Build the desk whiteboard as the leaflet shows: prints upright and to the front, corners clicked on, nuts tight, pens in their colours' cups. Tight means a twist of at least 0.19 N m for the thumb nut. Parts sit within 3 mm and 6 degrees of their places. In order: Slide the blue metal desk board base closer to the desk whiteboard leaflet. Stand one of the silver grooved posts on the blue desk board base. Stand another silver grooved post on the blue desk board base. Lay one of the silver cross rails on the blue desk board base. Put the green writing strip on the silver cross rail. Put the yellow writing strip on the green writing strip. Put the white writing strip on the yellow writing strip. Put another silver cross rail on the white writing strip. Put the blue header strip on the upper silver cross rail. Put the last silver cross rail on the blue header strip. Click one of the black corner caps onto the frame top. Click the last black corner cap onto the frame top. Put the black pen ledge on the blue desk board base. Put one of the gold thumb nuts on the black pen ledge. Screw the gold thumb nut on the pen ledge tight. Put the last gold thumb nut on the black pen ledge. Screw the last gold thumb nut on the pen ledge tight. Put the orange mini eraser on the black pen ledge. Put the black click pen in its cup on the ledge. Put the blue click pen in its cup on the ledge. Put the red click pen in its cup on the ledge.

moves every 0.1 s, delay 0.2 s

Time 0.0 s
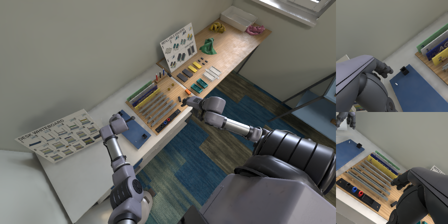C566 R534678331500600500430500571096t515488623i526605624m505606625r484606622l460602603e619628268 L420705319500600500570500429096t515512623i526395624m505394625r484394622l460398603e463633226

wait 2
Rr501490501l500498501
Rr504458494l505476507
Rr505437467l511447495
Rr504449447l512439467
Rr501477457l507461453
Rr500496479l502489465
Rr500499493l499502485
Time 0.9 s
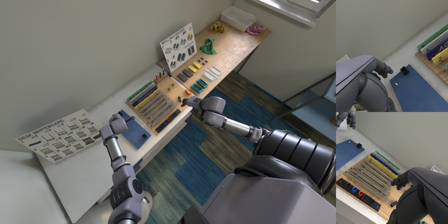C566 R534678331500600500430500571096t515488623i526605624m505606625r489540581l473540587e619628268 L420705319500600500570500429096t515512623i526395624m505394625r484394622l460398603e463633226

Rr500500495l500501494
R504502503500503500500t500501500 L492497497500498500500
R511505509499508499500t500507502i500496501m500496500r500500497l500500497 L480493493499495500500
R516507513499512498500t500501500i500499500m500498500r500500499l500500499 L466487487498492501500
R518507515499514498500t500503501i500496501m500496500 L455481483498489502500
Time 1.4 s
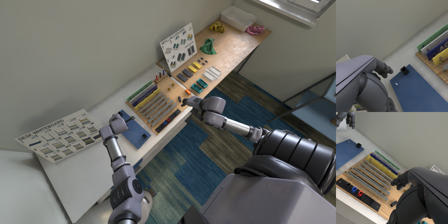C566 R535679332500600500432500573096t515489623i526605624m505606625r489540567l473537560e620627269 L418704318500600500572500431096t515512623i526395624m505394625r484394622l460398603e461633226

R519509513499514498500t500504500i500496500m500495500 L451476478500488505500
R519508513500513498500i500495500 L452471476502489508500
R520508513500514498500t500505500i500495500m500495500 L459470475503491509500
R521509515500515499500t500505501 L466468474504493510500
R522509516500515499500t500517501i499492501m500491500r500501498l500500498 L475469476505494509500
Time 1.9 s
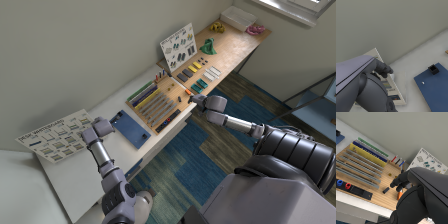C566 R545683339503600497452504588088t515496624i525598625m505599625r489540566l473538559e622623273 L394692308492600500584507446096t515512623i526395624m505394625r484394622l460398603e455635219

R524509515500516499500t500503500i500497500m500498500r500501500l500500501 L483471478505495508500
R523508515500516499500t500501499i500496500m500496500r500500501l500500501 L487467476506495509500
R523508515500516499500t500499500m500497500r500500501l500500501 L489459471508495510500
R524508515501516499500t500513500i500493500m500491499r500500498l500500498 L492454467509494510500
R524508515501516499500t500501500i500498500m500498500r500499500l500500499 L495450465510494510500
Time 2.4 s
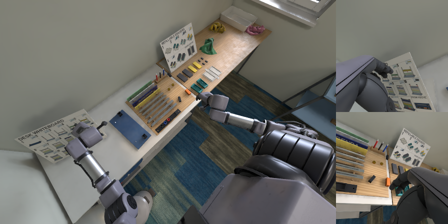C566 R556687347503600496477505597074t515504625i525592626m505593625r489540566l473537559e624620276 L383676296477597508586524455096t515512623i526395624m505394625r484394622l460398603e458641210

R525508514501516499500t500501499i500496500m500497500r500500501l500500501 L499450465510494510500
R525508514502516500500t500500499m500497500r500500501l500500501 L500448464509494510500
R525507514502516500500t501514499i499493500m500491499r500501498l500500499 L500449465508494510500
R525507514502516500500t500501500i500499500m500498500r500500501l500501500 L500450466508494511500
R525507514502516500500t500501500i500497500m500497501r500500501l500500501 L501450466507493512500
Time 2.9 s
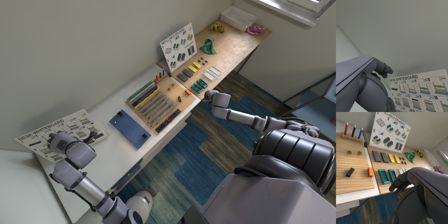C566 R570692356502600497509503600062t515509624i524586626m505585625r489540566l473537559e625617279 L381646276456587522583549472096t515512623i526395624m505394625r484394622l460398603e463649193

R525507513502516501500t500504500i500498500m500498501r500500501l500500501 L502452467507493512500
R523506512502515501500t501517498i499492499m500492499r500500498l500500498 L501458472506494511500
R521505510502513500500t499500500i500499500m500499500r500499500l500500499 L501468478504495508500
R515504507501509500500t499497500i500498500m500498500r500500501l500500501 L500479486503496505500
R507502504501504500500i500499501r500500501 L500491494
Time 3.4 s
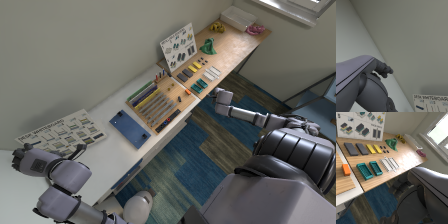C566 R582695362500600499535501594046t516519624i524580625m505579625r489540566l473538559e624617281 L381623261438574526574566487096t515512623i526395624m505394625r484394622l460398603e463650185

R501500501i500497500l500500501
hold
hold
B500499502
B500498508
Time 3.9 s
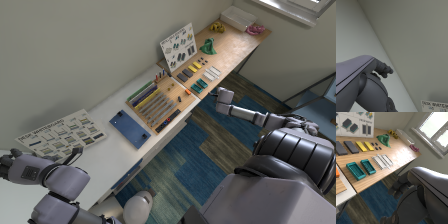C566 R586696364500600500542500591046t515516624i523577626m505577625r489540566l473538560e624617282 L381618257434571526572569492096t515512623i526395624m505394625r484394622l460398603e462650184

B500496516
B501493524
B501490532
B501488539
B501487546
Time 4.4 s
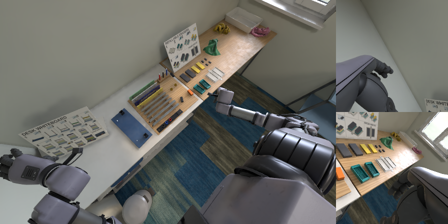C566 R585697364500600500542500591046t515516624i523577625m505577625r489540566l473538560e624617282 L381618257434571526572569492096t515512623i526395624m505394625r484394622l460398603e462650184

B501485554
B502483560
B502481565
B502480571
B503478575
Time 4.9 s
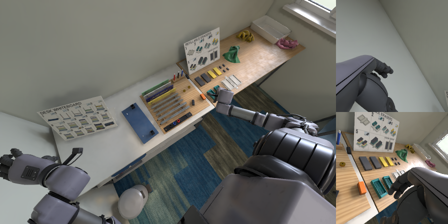C566 R585697364500600500542500591046t515516624i523577625m505577625r489540566l473538560e624617282 L381618257434571526572569492096t515512623i526395624m505394625r484394622l460398603e462650184

R500500500 B503477578
L500499501 B503477580
B503477582
B503476586
B503475586
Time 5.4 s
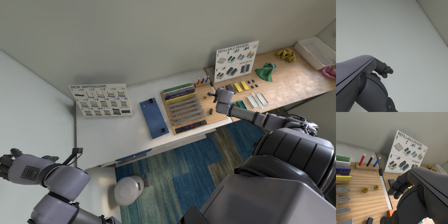C566 R586696364500600500542500591046t515516624i523577625m505577625r489540566l473538560e624617282 L381618257435571526572569492096t515512623i526395624m505394625r484394622l460398603e462650184

B503476584
B503476584
B503476583
B503477578
B503478576
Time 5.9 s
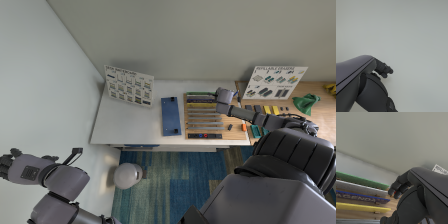C566 R586697364500600500542500591046t515516624i523577625m505577625r489540566l473538560e624617282 L381617257435571526572569491096t515512623i526395624m505394625r484394622l460398603e462650184

B502479574
B502481567
B502483562
B502484555
B501486549
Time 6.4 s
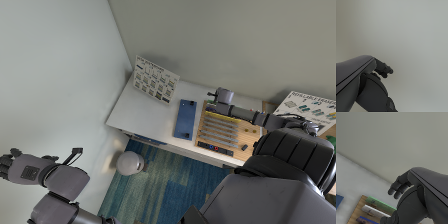C566 R586696364500600500542500591046t515516624i523577625m505577625r489540566l473538560e622617284 L381618257435571526572569491096t515512623i526395624m505394625r484394622l460398603e463650183

B501488542
B501490535
B501492527
B500495519
B500497511
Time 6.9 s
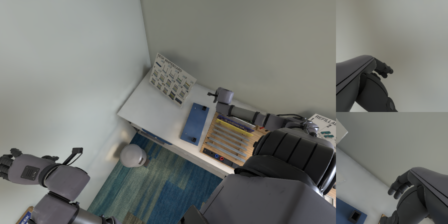C566 R585696364500600500542500591046t515516624i523577625m505577625r489540566l473538560e624617282 L381617257434571526572569492096t515512623i526395624m505394625r484394622l460398603e462650184

hold
hold
hold
hold
hold
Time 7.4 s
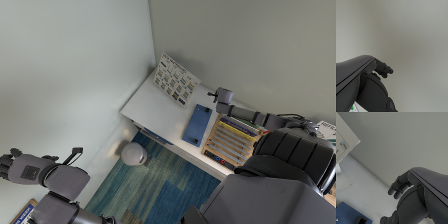C566 R586696364500600500542500591046t515516624i523577625m505577625r489540566l473538560e624617282 L381617257434571526572569492096t515512623i526395624m505394625r484394622l460398603e462650184

R500501500 L500501500
R500505500e500505500 L500505500e500505500
R500511500e500511500 L500511500e500511500
R500517500e500517500 L500517500e500517500
R500523500e498523498 L500523500e501521499
R500526500e497527497 L500526500e502522498
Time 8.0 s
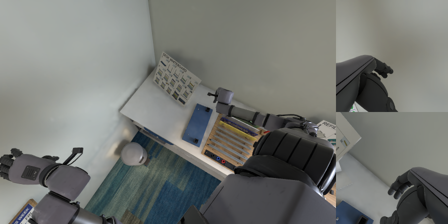C566 R586697364500600500542500591046t515516624i523577625m505577625r489540566l473538560e623618282 L381618257434571526572569492096t515512623i526395624m505394625r484394622l460398603e462650184

R500525500e497526498 L500525500e502522498
R500523500e499523499 L500523500e501522499
R500521500e501521500 L500521500e500521500
R500520500e501520500 L500521500e500521500
R500520500e500520500 L500521500e500521500
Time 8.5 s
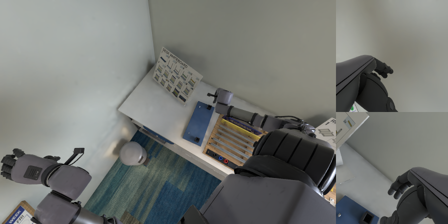C566 R586698364500600500542500591046t515516624i523577625m505577625r489540566l473538560e622618281 L381619257434571526571569492096t515512623i526395624m505394625r484394622l460398603e463649183

R500521500e500521500 L500521500e500521500
R500521500e500521500 L500520500e499521500
R500520500e501519501 L500519500e499521501
R500520500e501519501 L500520500e499521501
R500521500e501521500 L500521500e500521500
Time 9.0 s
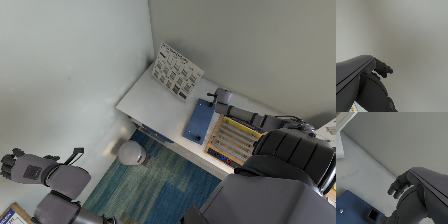C566 R585698364500600500542500591046t515516624i523577625m505577625r489540566l473538560e622618281 L381619257434571526572569492096t515512623i526395624m505394625r484394622l460398603e463649183

R500521500e500521500 L500521500e500521500
R500519500e501518501 L500519500e499521501
R500515500e505513504 L500515500e497520502
R500508500e504507504 L500508500e497513502
hold
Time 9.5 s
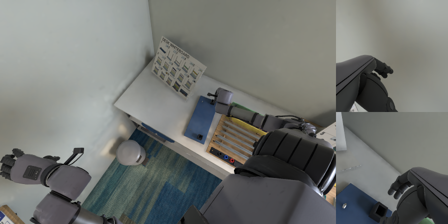C566 R586697364500600500542500591046t515516624i523577625m505577625r489540566l473538560e623618281 L381618257434571526572569492096t515512623i526395624m505394625r484394622l460398603e462650184

hold
hold
hold
hold
R500510501
R500520501
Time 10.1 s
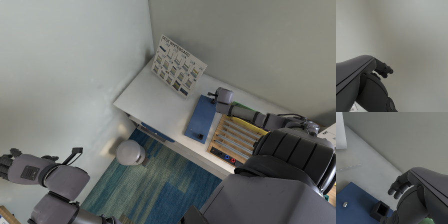C566 R586696364500600500542500591046t515516624i523577625m505577625r489540566l473538560e624617282 L381617257434571526572569492096t515512623i526395624m505394625r484394622l460398603e462650184

R499524499
R499520500
R500516501
R500512500
R500507500
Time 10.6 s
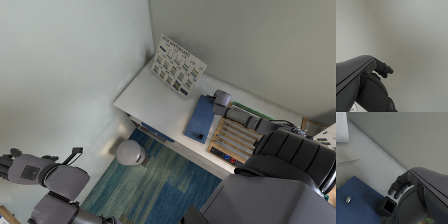C566 R585706364500600500542500591046t515516624i523577625m505577625r489540566l473538560e616627277 L381617257434571526572569492096t515512623i526395624m505394625r484394622l460398603e462650184

R500502500
hold
hold
Rt500501500i500498500m500498500
Rt500505500i499495500m500495500
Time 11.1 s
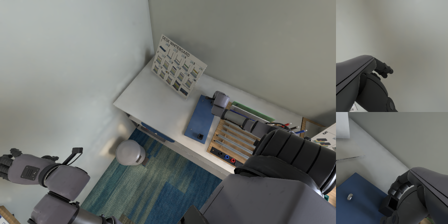C566 R585708364500600500542500591046t515516624i523577625m505577625r489540566l473538560e615629276 L381617257434571526572569492096t515512623i526395624m505394625r484394622l460398603e462650184

Rt500508500i499491500m500492500
Rt500511500i499490500m500490500
Rt500510500i499489500m500489500
Ri499494500m500489500
Rt501506498i500496498m500498498
Rt503522493i499489496m500492495r500500497l500500498
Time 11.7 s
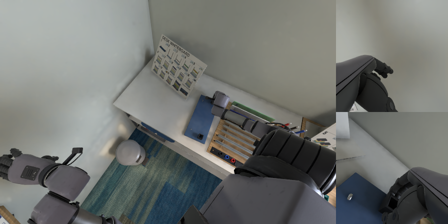C566 R585708365500600500542500591027t514525625i522566626m505566626r489540566l473538560e615629276 L381617257434571526572569492096t515512623i526395624m505394625r484394622l460398603e462650184

Rt504536485i499483493m500486492
Rt505538484i498480493m500482492r500500497l500500497
R500499500t505538483i498478492m500481491r500500497
R500495500r500500497l500500498
R498491499r500500497l500500498
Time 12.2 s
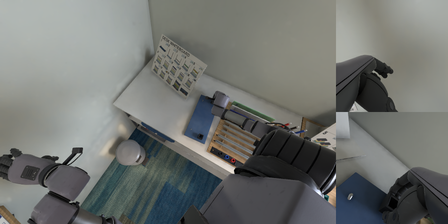C566 R585708364500600500542500591024t515527624i522566625m505566625r489540563l473538558e615629276 L381617257434571526572569492096t515512623i526395624m505394625r484394622l460398603e462650184

R491490495500498500500r500500497l500500498
R481492489500497500500
R473496483500497501500m500480491r500501497l500501498
R469498479499496501500
R469498479499495500500
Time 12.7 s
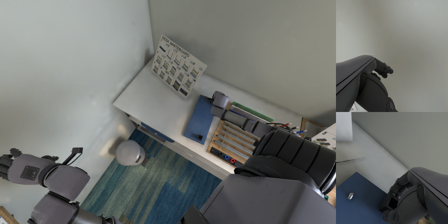C566 R581706362501600501540499592024t515528624i522567626m505567625r489540559l473538554e614630273 L381617258434571526572569492096t515512623i526395624m505394625r484394622l460398603e462650184

R469497479499495501500t505535484i498476491r500501499l500501498
R469497480500495501500
R469497481500494501500
R468498483499493501500
R466497484499492501500
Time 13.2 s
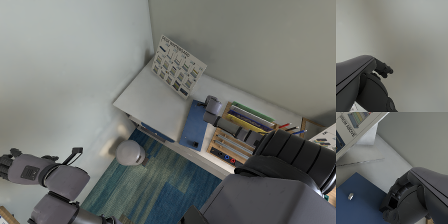C566 R568706353500600501533499594024t514528624i522567626m505567625r488542556l472539552e609637266 L381617257434571526572569492096t515512623i526395624m505394625r484394622l460398603e462650184

R465497487499490500500
R466497492500489500500
R467497496500489501500
R466497498499488501500
R465497500499487501500
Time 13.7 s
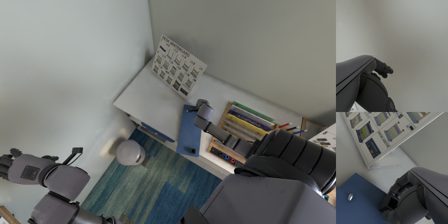C566 R550706346500600501517499599024t514528624i522567626m505567625r488542556l472539551e595645257 L381617257434571526572569492096t515512623i526395624m505394625r484394622l460398603e462650184

R466496503500486501500
R468493507500486500500
R469493510500486500500
R469494515500486501500t506539483i498480492m500483492r500501500l500501499
R469493520501486501500i499483493m500486493
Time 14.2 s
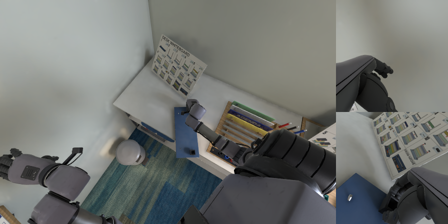C566 R535706346500600500495500600024t514526624i522564625m505565625r488542556l472539551e585649257 L381617257434571526572569492096t515512623i526395624m505394625r484394622l460398603e462650184

R470491525502487501500t505544482i499484494m500487494
R468489531502488502500
R467489536502489502500m500493496
R471490535502490501500
R474490535502491501500
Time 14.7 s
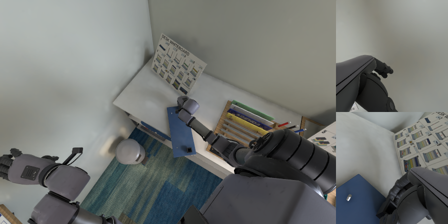C566 R519707353500600498470502595024t516516625i521557623m505555621r488543556l472540551e572651266 L381618257434571526572569491096t515512623i526395624m505394625r484394622l460398603e462650184

R474490536502491501500t502549481
R474489537502492500500
R475489537502493500500t500550481m500496498
R474489538502493501500
R472488542503493502500
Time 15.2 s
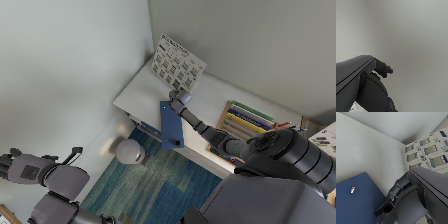C566 R506707364501600497457503590024t521514625i521556623m505551619r488543556l472540551e560649278 L381618257434571525572569491096t515512623i526395624m505394625r484394622l460398603e462650185

R469487546504494502500i500497498
R465489548505494502500
R466487543504493501500t501560481
R470489533502492500500
R471491524501491500500m500492496
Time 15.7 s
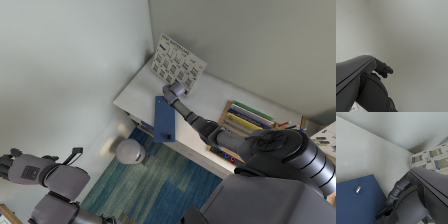C566 R493707377500600499448501585021t521517625i521551621m505555621r488543556l472540551e545643290 L381617257434571526571569491096t515512623i526395624m505394625r484394622l460398603e462650184

R467489524502490501500
R461488522503490502500
R461487519504490502500m500499500
R469503495500489500500t501523489i499490497m500496500
R474508482499489499500t498487507i501507503m500510507r500497510l501497509
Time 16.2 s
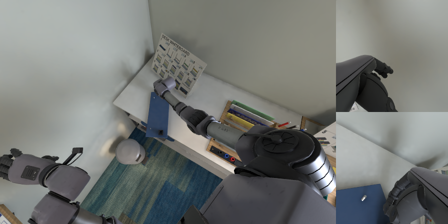C566 R478704384499600500436500577000t519543620i521552621m505548618r488543556l472540551e533635298 L381618257434571526571569492096t515512623i526395624m505394625r484394622l460398603e462650184

R483503489500493500500t498486508i500503503
R493498499t498487506r500499506l500499505
Ri500499500m500503502r500500502l500500502
Rr500500501l500500501
hold
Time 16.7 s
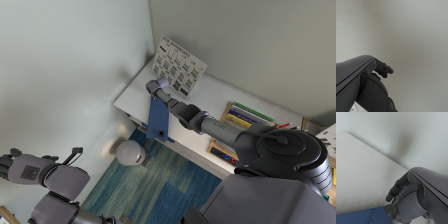C566 R467705381500600500426500567007t515537624i522560626m505558625r489540565l473537558e524629300 L381617257434571526571569492096t515512623i526395624m505394625r484394622l460398603e462650184

hold
hold
R500493500t500497500i500503500m500503500
R500486500t500498500i500502500m500502500
R500483499t500495500i500505501m500505500
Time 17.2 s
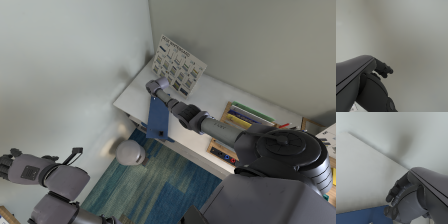C566 R467705381500600500426500567008t515535624i521558625m505558625r489540566l473537559e525630300 L381617257434571526572569492096t515512623i526395624m505394625r484394622l460398603e462650184

R500484496500499500500t500498500i500501501m500501500
R500485489499496499500t500496500i500504500m500504500
R501486481499493499500t500499500i500501500m500501500
R502490475499491499500t500496500i500504500m500504500
R502493472499491499500t500499500i500501500m500501500
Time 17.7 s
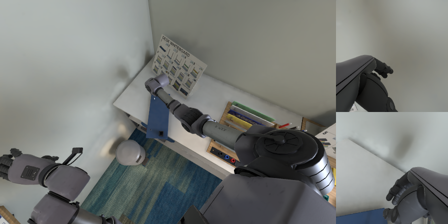C566 R467697379500600500424500565016t515531624i522562626m505562625r489540566l473537559e528634296 L381617257434571526572569492096t515512623i526395624m505394625r484394622l460398603e462650184

R502493472499491499500t500496500i500504500m500504500
R502493473499491499500t500499500i500501500m500501500
R502493473499490499500t500496500i500504500m500504500
R502493473499490499500t500499500i500501500m500501500
R503492473499491499500t500496500i500504500m500504500
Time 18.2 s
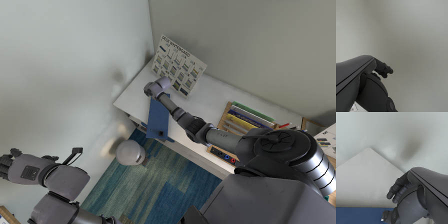C566 R468692363502600499414502550025t515527624i522567626m505567625r489540566l473537559e535642285 L381617257434571526572569492096t515512623i526395624m505394625r484394622l460398603e462650184

R503493476499492500500t500493500i501506500m500506500
R502496486t500491500i501509500m500509500
R500499495
hold
hold
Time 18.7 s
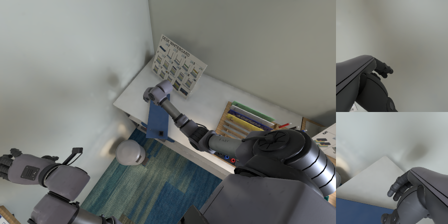C566 R470688352503600499408503539042t515519624i523575626m505575625r489540566l473537559e538645279 L381617257434571526572569492096t515512623i526395624m505394625r484394622l460398603e462650184

B499500500
B491504500
B477509500
B463515500
B456517501
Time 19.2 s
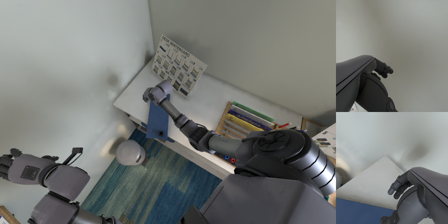C566 R469688352503600499408503539046t515517624i523578626m505578625r489540566l473537559e538646279 L380617258434571526572569492096t515512623i526395624m505394625r484394622l460398603e462650184

B458517501
B469513500
B485506500
hold
hold
